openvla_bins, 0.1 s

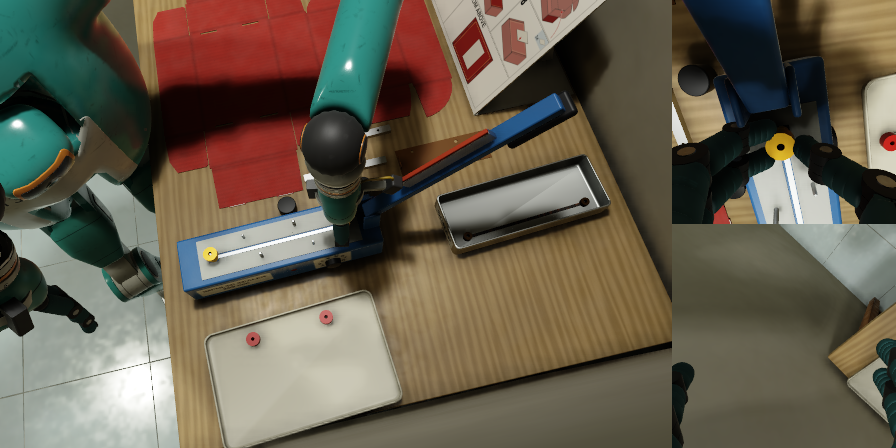R -335 146 543, -19 70 69, 54 -51 67, 126, tips 0 -75 146, 12 74 147, -12 74 147. L 11 -5 783, 6 36 93, 1 93 -36, 11, tips 0 15 145, 12 -13 147, -12 -14 146. Base. Camera 829, -5 -34 -94

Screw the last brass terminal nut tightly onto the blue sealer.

128 128 128 128 128 128 255 128 128 128 128 128 128 128 128 128 128 128 128 126 130 133 0 128 132 129 128 126 129 128 125 130 128 128 128
